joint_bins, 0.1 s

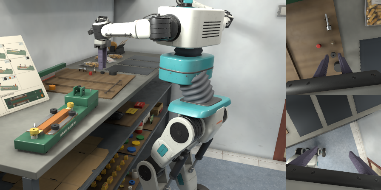R joints 106 80 -83 113 -78 110 -138, 360 -399 198, 0 0 -100, -13 -99 0, 128. L joints 82 8 -79 57 78 -94 70, 575 57 52, 0 0 -100, 38 -92 0, 37. Torso joints 325. Base. Camera -666 1231 428, 59 -75 -30, -77 -63 5

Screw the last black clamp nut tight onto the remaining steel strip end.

128 128 128 128 128 128 128 255 126 128 127 128 127 130 128 74 128 128 128 128
